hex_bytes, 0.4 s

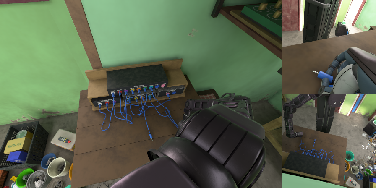R 268 744 227, 29 91 -29, -71 0 -70, 2, tips 17 26 90, 17 46 92, 5 37 55, -8 33 50, -18 34 44. Base. Head -41 54. Camera 744, 0 81 59, 100 0 0

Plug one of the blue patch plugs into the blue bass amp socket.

83D7B567B78F81896DFFF8017D08207F68338288008077ED80180B7EF800800800800800800800800
